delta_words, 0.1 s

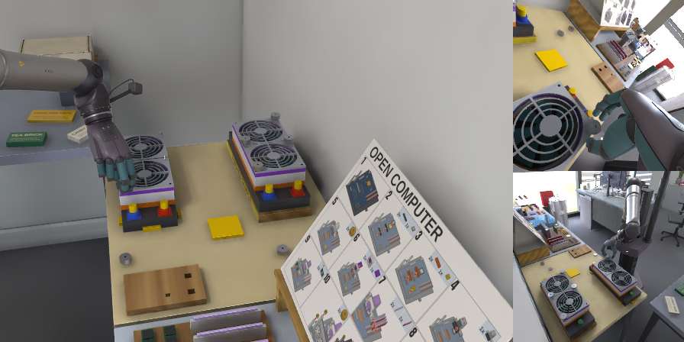R -279 747 1106, 0 100 0, 55 0 -84, 37, tips 14 21 124, 24 72 125, 6 72 125, -10 41 63, -22 39 57. Base. Camera 848, 1 54 84, 100 -2 0

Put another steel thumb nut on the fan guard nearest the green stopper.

R up 20 near 1 ccw 3 open 1t500500500i500500500m500501500r500500502l501500501
